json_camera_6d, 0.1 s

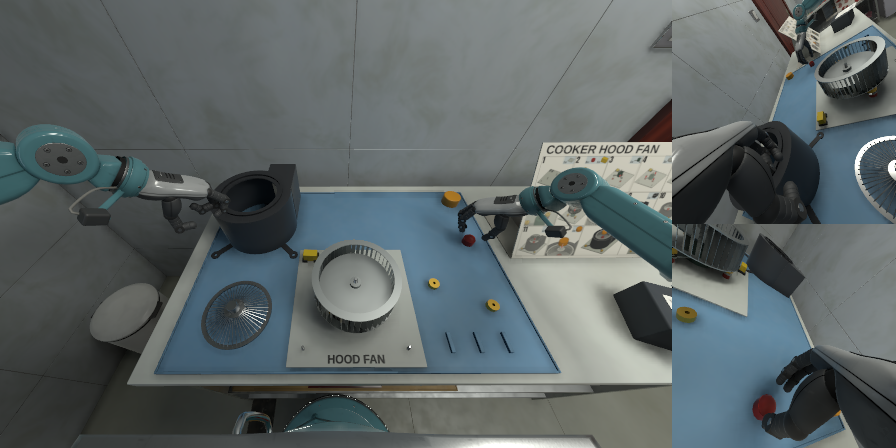R 381 21 615, 0 66 75, -78 -46 41, 41, tips 15 18 124, 24 75 125, 6 74 125. L -274 -3 477, 0 66 75, -78 47 -42, 21, tips 17 -22 106, 17 -72 108, 6 -43 74. Base. Head 0 49. Camera 1332, 0 -66 -75
{"right": {"position": [0.381, 0.021, 0.615], "rotation": [-0.620, 0.590, -0.517, -0.784, -0.464, 0.411], "gripper": 0.041, "thumb": [0.015, 0.018, 0.124], "index": [0.024, 0.075, 0.125], "middle": [0.006, 0.074, 0.125]}, "left": {"position": [-0.274, -0.003, 0.477], "rotation": [0.625, 0.587, -0.515, -0.781, 0.466, -0.416], "gripper": 0.021, "thumb": [0.017, -0.022, 0.106], "index": [0.017, -0.072, 0.108], "middle": [0.006, -0.043, 0.074]}, "base": [0.000, 0.000, 0.000], "head": [0.000, 0.851]}

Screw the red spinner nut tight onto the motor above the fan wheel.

{"right": {"position": [0.382, 0.025, 0.620], "rotation": [-0.620, 0.590, -0.517, -0.784, -0.464, 0.411], "gripper": 0.041, "thumb": [0.015, 0.018, 0.124], "index": [0.024, 0.075, 0.125], "middle": [0.006, 0.075, 0.125]}, "left": {"position": [-0.274, -0.003, 0.477], "rotation": [0.625, 0.587, -0.514, -0.780, 0.466, -0.417], "gripper": 0.021, "thumb": [0.017, -0.021, 0.107], "index": [0.017, -0.072, 0.108], "middle": [0.007, -0.043, 0.075]}, "base": [0.000, 0.000, 0.000], "head": [-0.003, 0.852]}
